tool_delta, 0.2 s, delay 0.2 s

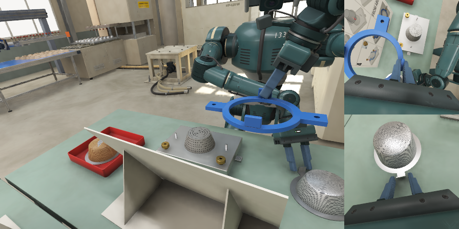R 345 461 466, 3 82 -57, -100 0 -4, 35. L 206 190 446, -37 91 21, 51 1 86, 7. Base. Camera 478, -5 45 89, 99 11 0

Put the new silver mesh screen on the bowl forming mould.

R500500500500500500465 L500500499501500500493 B500500500
